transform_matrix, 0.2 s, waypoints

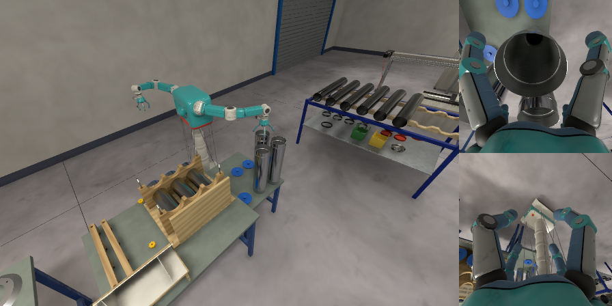R 389 -398 567, -3 5 -100, -99 13 4, 76, tips 0 -44 123, 44 0 123, 0 44 123, -44 0 123. L -351 660 522, 0 0 -100, -59 -81 0, 126, tips 0 87 114, 86 0 114, 0 -86 115, -87 0 115. Base. Camera 659 1687 1464, -41 -65 -64, -83 56 -4
right matrix: -0.134 -0.991 -0.032 0.389 -0.990 0.132 0.047 -0.398 -0.042 0.038 -0.998 0.567; gripper: 0.076; thumb: 0.000 -0.044 0.123; index: 0.044 0.000 0.123; middle: 0.000 0.044 0.123; ring: -0.044 0.000 0.123
left matrix: 0.810 -0.586 0.003 -0.351 -0.586 -0.810 0.001 0.660 0.002 -0.003 -1.000 0.522; gripper: 0.126; thumb: 0.000 0.087 0.114; index: 0.086 0.000 0.114; middle: 0.000 -0.086 0.115; ring: -0.087 0.000 0.115
base: 0.000 0.000 0.000

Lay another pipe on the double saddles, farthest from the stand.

right matrix: -0.134 -0.990 -0.032 0.390 -0.990 0.132 0.047 -0.398 -0.042 0.038 -0.998 0.566; thumb: 0.000 -0.045 0.123; index: 0.045 0.000 0.123; middle: 0.000 0.045 0.123
left matrix: 0.802 -0.597 0.003 -0.342 -0.597 -0.802 0.000 0.659 0.002 -0.002 -1.000 0.496; thumb: 0.000 0.086 0.115; index: 0.086 0.000 0.115; middle: 0.000 -0.087 0.115
